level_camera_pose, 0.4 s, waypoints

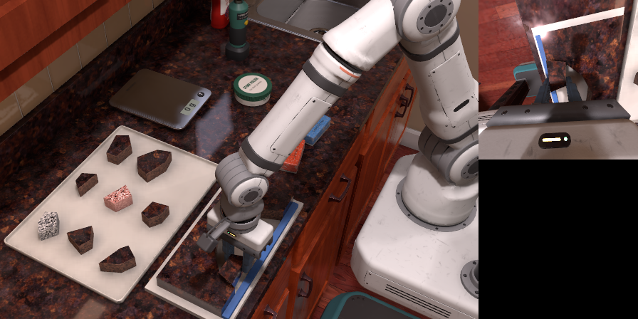R 17 926 644, 0 100 0, -83 -1 56, 29. Camera 996, 1 71 70, 100 -2 0
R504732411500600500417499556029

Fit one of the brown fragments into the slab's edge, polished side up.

R504737411499600500417499556000
